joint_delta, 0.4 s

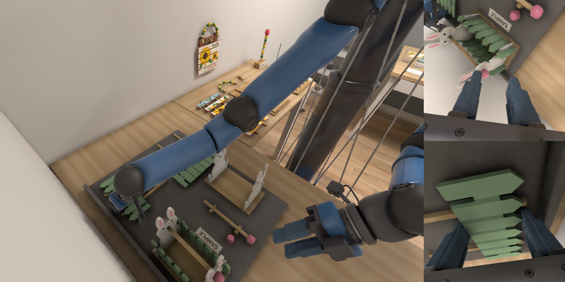R joints 51 48 33 -25 -74 77, 409 -764 828, -23 -36 -90, 84 -54 0, 72. L joints -42 41 69 28 -74 27, 533 -328 1002, 11 -71 -70, 31 69 -65, 36. Torso joints 667. Base. Camera 702 -481 1438, -71 -6 -70, -14 99 5

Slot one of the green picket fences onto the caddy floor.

R500481570510455478490 L511485559501457512500 B500500500
